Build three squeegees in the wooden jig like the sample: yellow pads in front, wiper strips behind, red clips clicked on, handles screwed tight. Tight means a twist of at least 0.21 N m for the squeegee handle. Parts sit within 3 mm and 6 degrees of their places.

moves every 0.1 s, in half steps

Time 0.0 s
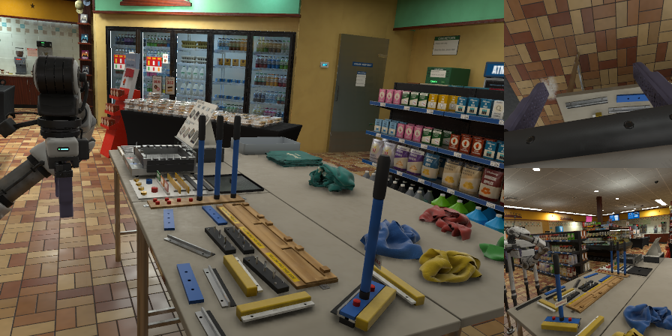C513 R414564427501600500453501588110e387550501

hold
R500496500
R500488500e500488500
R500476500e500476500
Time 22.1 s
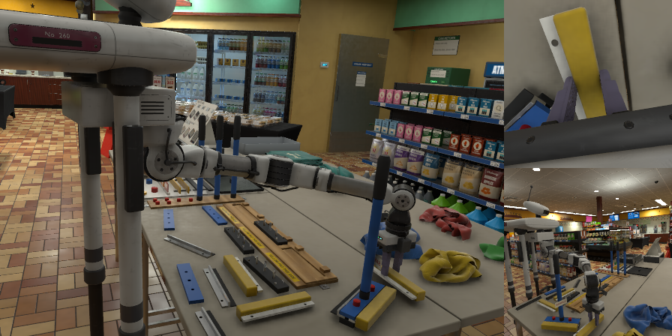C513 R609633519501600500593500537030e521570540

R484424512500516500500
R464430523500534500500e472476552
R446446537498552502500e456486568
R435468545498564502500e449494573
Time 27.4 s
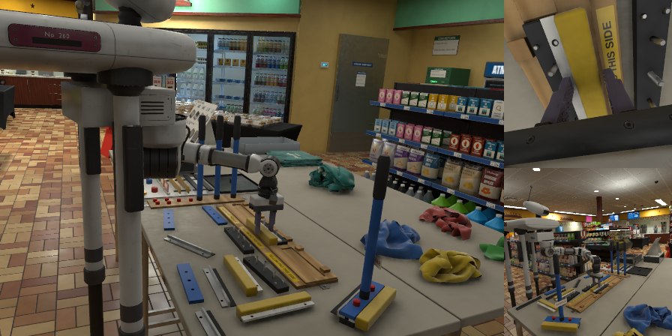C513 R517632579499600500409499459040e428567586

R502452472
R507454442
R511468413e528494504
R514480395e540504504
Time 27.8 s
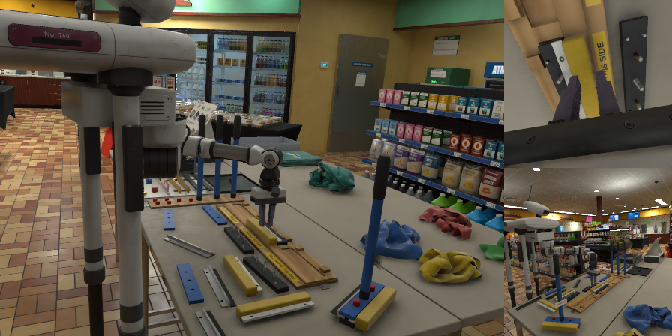C513 R518624569500600500409500459014e431563586

R513492387
R511496384
R511500382
R513500383
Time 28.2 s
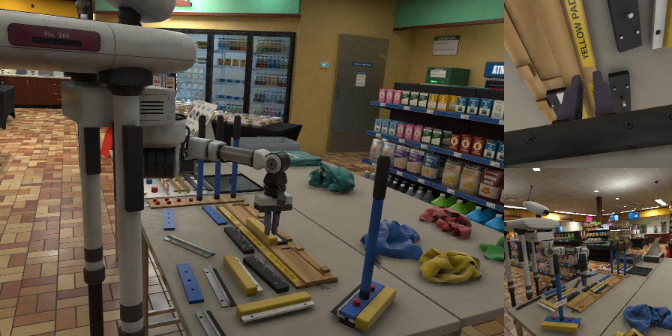C513 R521623545499600500409500459014e442564587

R513500385
R513500385e593516487
R513500385e600518480
R513500385e605512475
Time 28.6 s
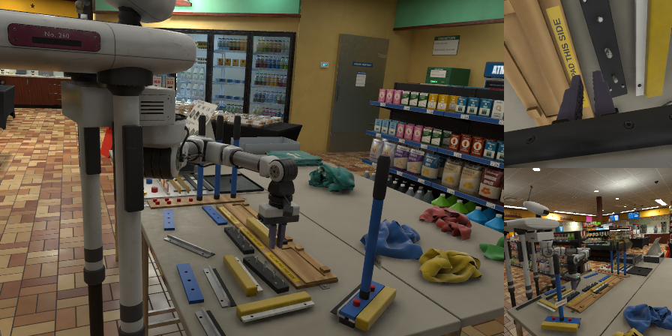C513 R524623522499600500409499459014e461567585

R513500387e608512465
R513500385
R513500385
R513500385
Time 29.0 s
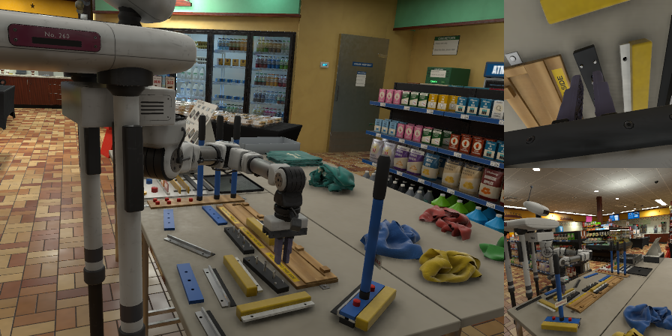C513 R527623498499600500409499459014e484569576

R511500384
R513500387500500498500
R512500395e591508416
R510500404500500500500e576510422
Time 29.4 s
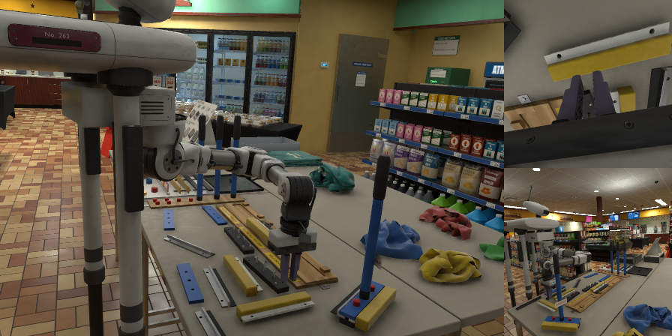C513 R530623475500600500409500459014e505569561

R507502422e556510436
R506502444
R504500470
hold
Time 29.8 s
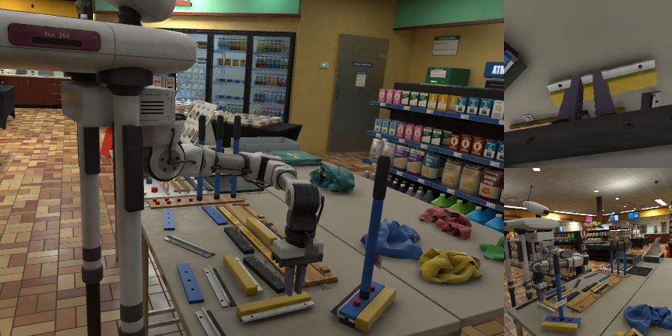C513 R531623463499600500409500459014e514571550

hold
hold
B499502501
B497506504
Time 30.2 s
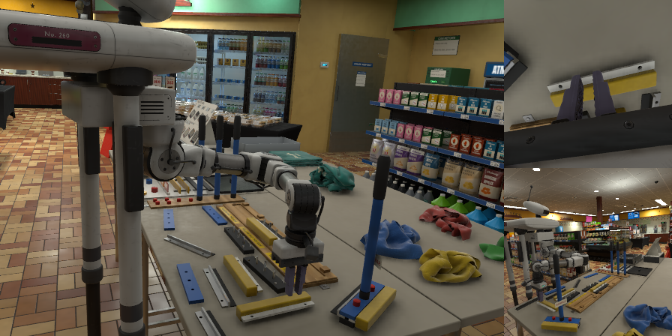C513 R531623463500600500409500459014e514571551

B494513508
B490520513
B487527518
B484533521
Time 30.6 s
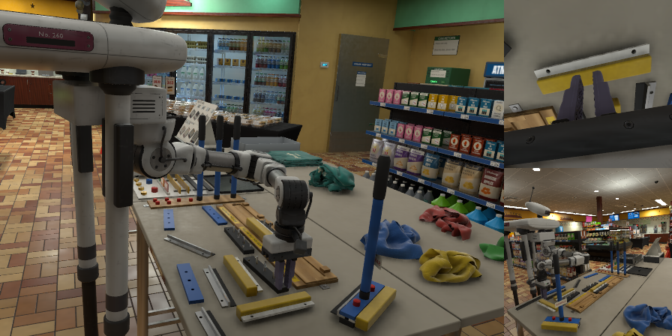C513 R524623471499600500410499456014e504571559

B482537524
B481540526
B480542527
B480543528
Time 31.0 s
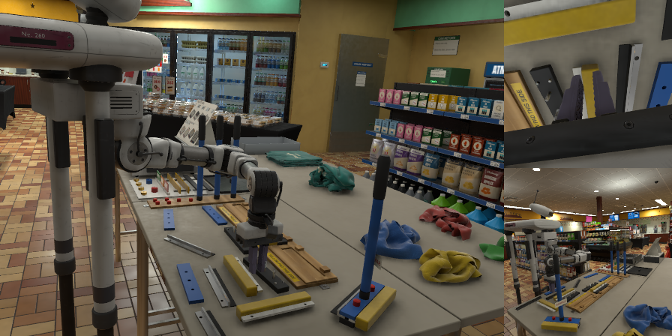C513 R507623489500600500413500450014e481571575

B479542527
B480540527
B482537524
B484533522
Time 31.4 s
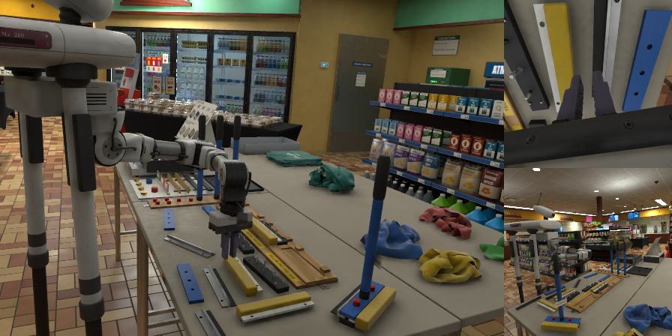C513 R489623506500600500418500443014e456571590

B487528518
B490522514
B493515510
B496508505
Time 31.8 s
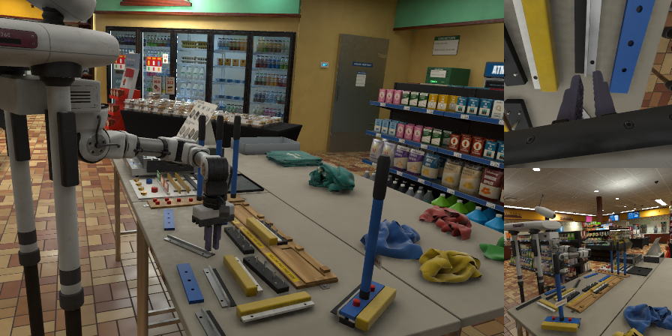C513 R477623516500600500420500440014e441571597

hold
hold
hold
hold
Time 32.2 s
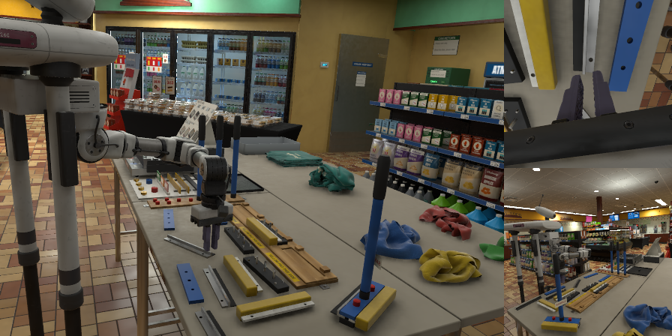C513 R477623516500600500420500440014e440571598

hold
R507500483500506500500
R515500466500512500500
R524502447500518500500
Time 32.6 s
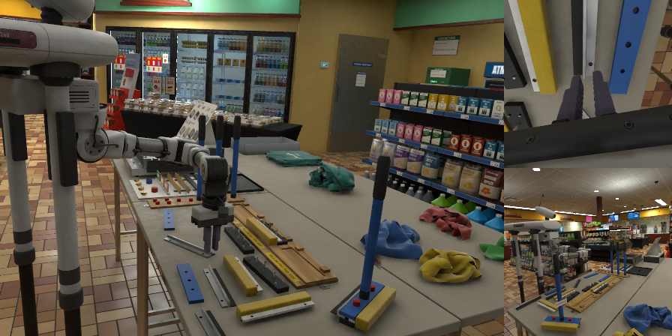C513 R478623513500600500418500443014e443570595

R528502435500524500500
R531506428500526500500
R531510428500526498500
R525516441500522498500
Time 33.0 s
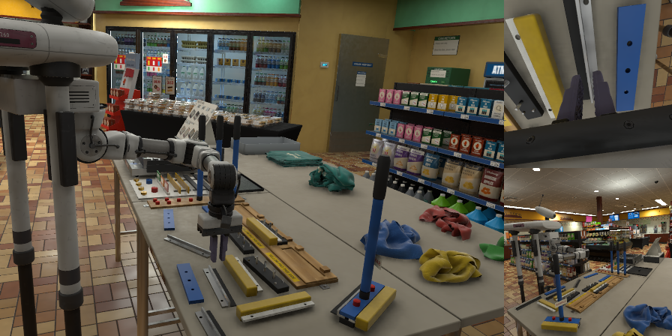C513 R485624499500600500409500458014e454569583

R518518458500516500500
R509514479
hold
hold
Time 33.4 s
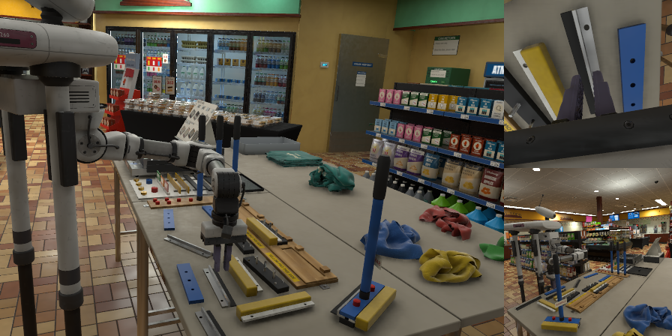C513 R487627493499600500407500464014e458570578

hold
R502518500498500498500
R502536498
R500552498e494532497
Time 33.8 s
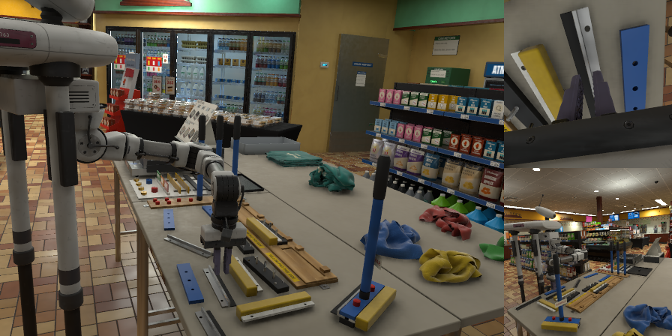C513 R487630493500600500407500464014e457572578

R500558498
R500552500
R500536500
R500518500
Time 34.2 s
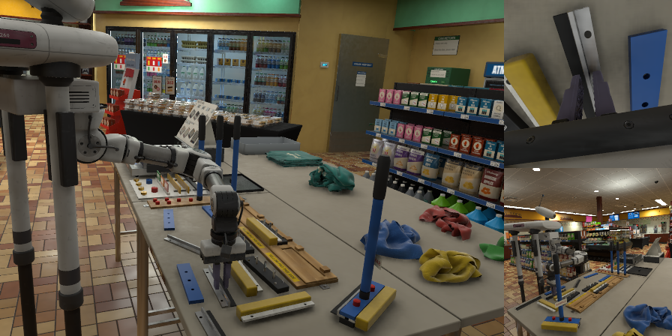C513 R487640493500600500407500464014e456577578

hold
hold
R500500500500500500486
hold
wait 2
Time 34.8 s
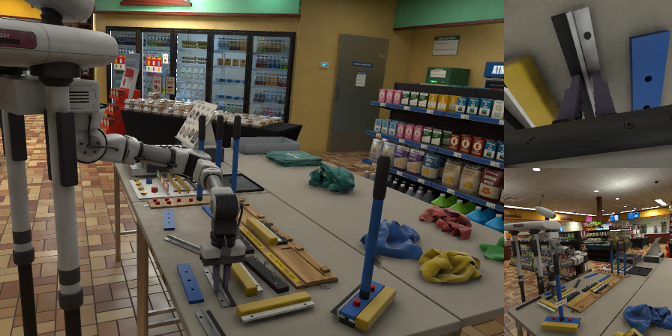C513 R487641493500600499407500464014e456578577

hold
hold
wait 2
R500482500
R502462502
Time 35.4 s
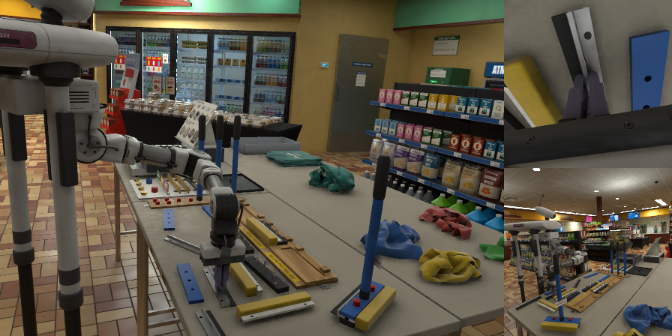C513 R487640493500600499407500464005e456577578

R505440507
R510432518
R522432544
R534442568e475470543
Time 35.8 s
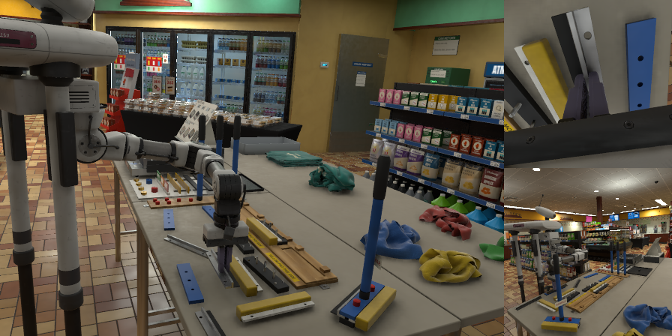C513 R489627497501600499407500464005e456570581

R544460585500498500500e467482548
R547478594
R548492598500498500500
R550498600
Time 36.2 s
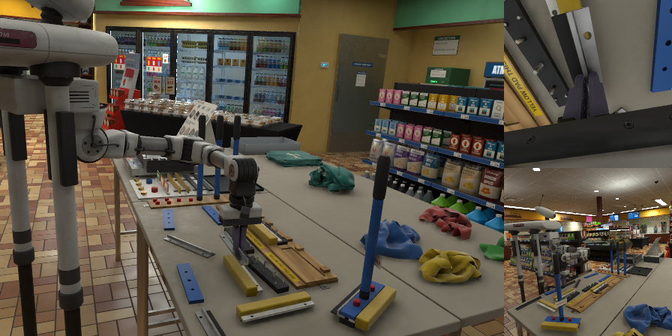C513 R498621516501600499407500463005e448567591

R550500598502498500500
R550500598502498500500
R550502598e474498524
R550502598500498500500e477500521
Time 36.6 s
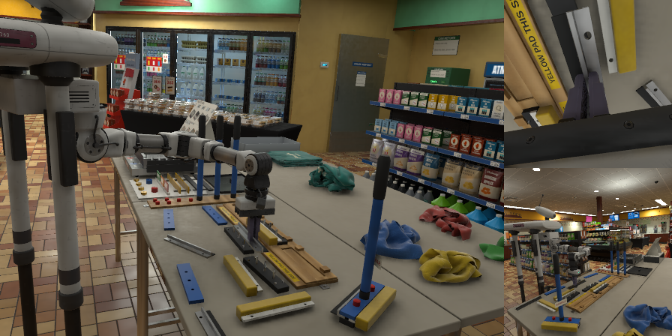C513 R508621536500600500407500462005e442565597

R550500598e482500515
R550498598500498498500
R550500598500498498500
R550502600502498500500
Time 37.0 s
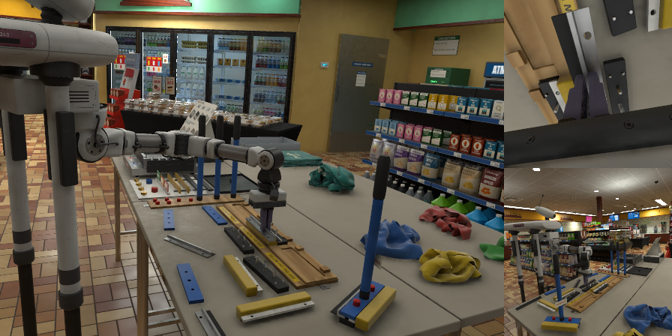C513 R519621556501600499408500461005e439565600

R550502600502498500500
R548502596
R545506590500498498500
R541510579
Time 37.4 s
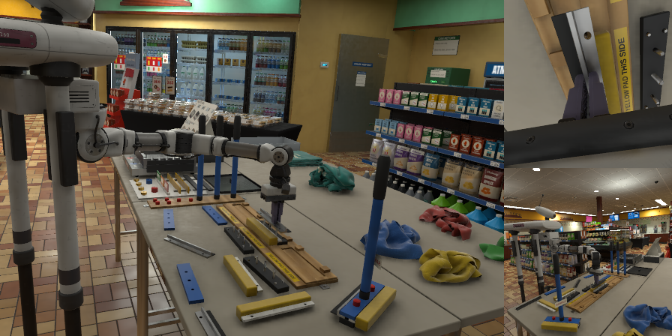C513 R528622576501600499408500460005e441563599

R530516559502498500500
R520518539
R511514520
hold
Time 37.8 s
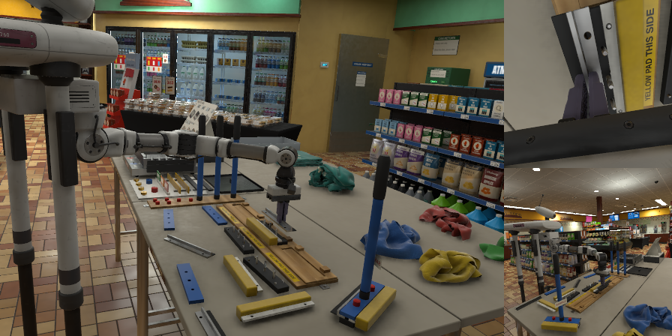C513 R533625586500600500409500459005e443564596

hold
hold
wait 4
R496516497
R491532495
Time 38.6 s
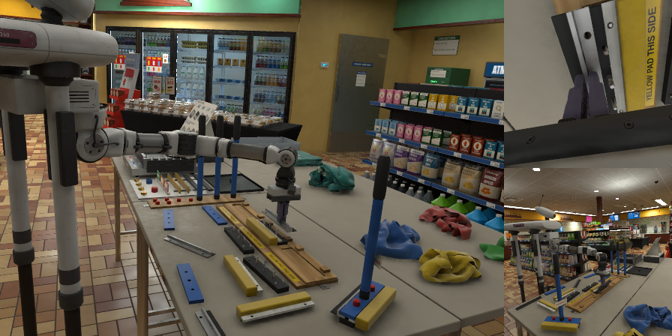C513 R533626585501600500409501459005e443565596

R491540495498500498500
R496532497
R500526500
R500520500
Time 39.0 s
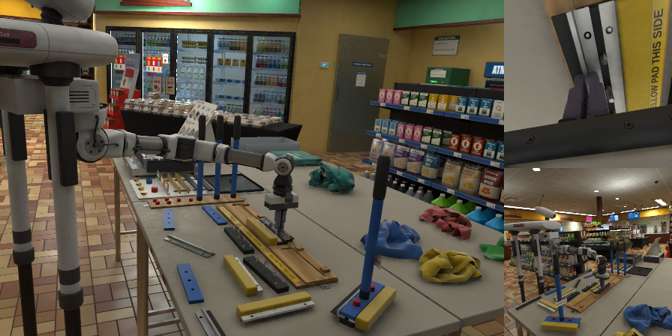C513 R532633585502600499409501459005e442568597

R500512500
hold
hold
R500504500500500502510
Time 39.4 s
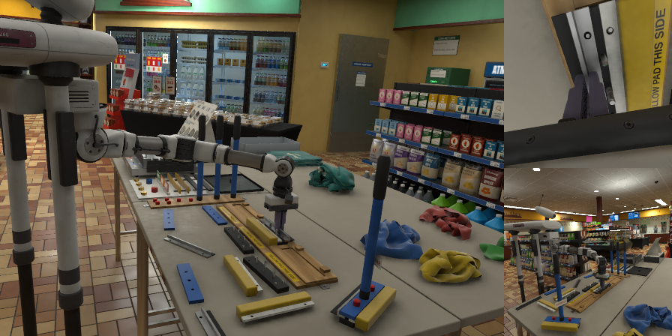C513 R532633585502600499409501459005e442568597

R500500500500500502511
R500498500
hold
hold
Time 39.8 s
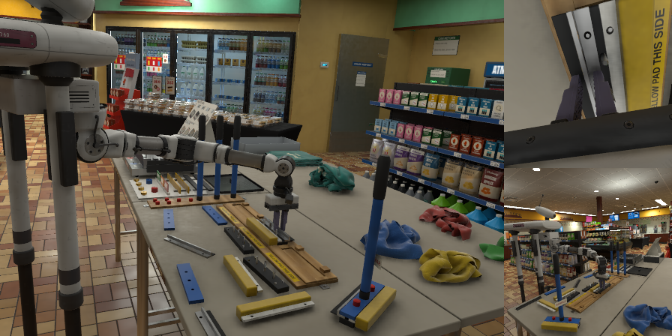C513 R532633585501600499409500459016e442568597

R500496500
R500484500
R496468499500500500529
R479458495
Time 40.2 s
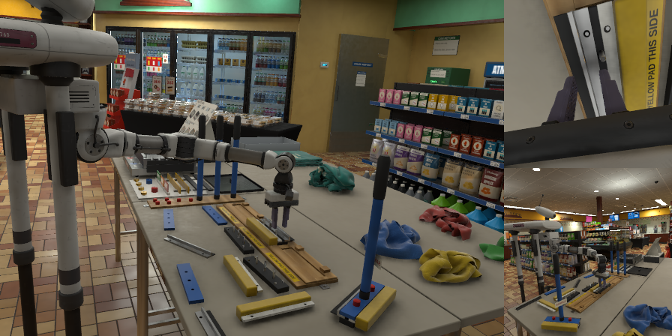C513 R531629585501600499409501459037e442567597

R457456488e465488531
R434466482e445496542
R416478478
R405490474500502500500
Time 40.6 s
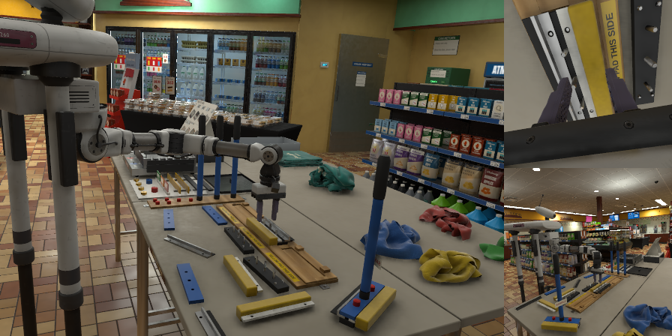C513 R517623581501600500409501459045e432565605

R403498472
R411504475
R424510479
R444518484
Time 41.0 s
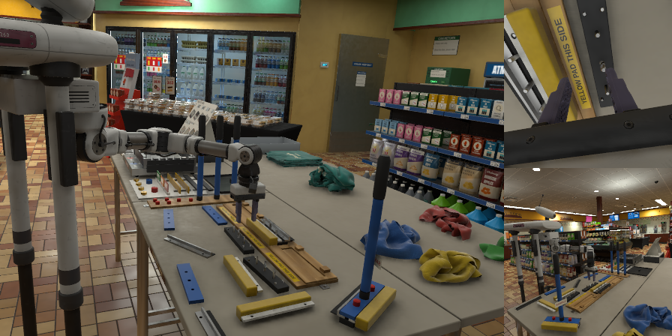C513 R500624576502600500408501460045e418566612

R461522488500502502500
R481514493
R492506497
hold
hold
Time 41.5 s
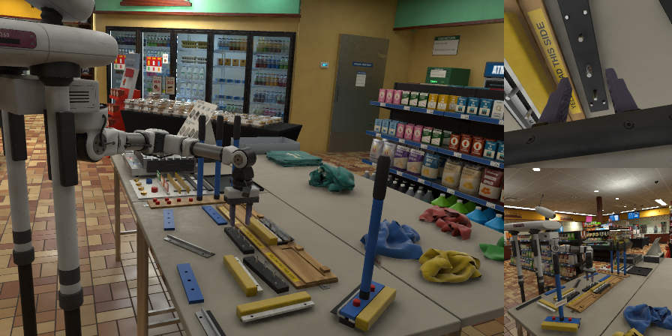C513 R496626575501600500408501461045e415567613

R500518502500500502500
R497536504
R497552504e497532495
R497556504
